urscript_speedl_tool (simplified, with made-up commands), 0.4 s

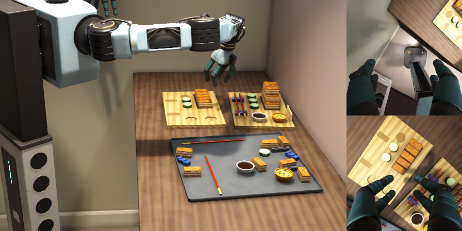R 170 654 1707, -17 96 21, 76 -1 65, 40, tips 19 -29 131, 19 28 130, -19 28 131, -19 -27 131. L -265 454 1899, 0 100 0, 65 0 -76, 112, tips 19 66 131, 19 -66 131, -19 -66 131, -19 66 131. Base. Camera 789, 1 43 90, 100 -2 0

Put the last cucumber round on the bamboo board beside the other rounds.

right: speedl(in_tool([-0.238, -0.126, -0.060, 0.27, -0.14, -1.18]), a=5)
right: rq_move(151)
right: set_thumb([0.000, 0.000, 0.000])
right: set_index([0.000, 0.000, 0.000])
right: set_middle([0.000, 0.000, 0.000])
right: set_ring([0.000, 0.000, 0.000])
left: speedl(in_tool([0.000, 0.000, 0.000, 0.00, 0.00, 0.00]), a=5)
left: rq_move(0)
left: set_thumb([0.000, 0.000, 0.000])
left: set_index([0.000, 0.000, 0.000])
left: set_middle([0.000, 0.000, 0.000])
left: set_ring([0.000, 0.000, 0.000])
set_base([0.000, 0.000, 0.000])
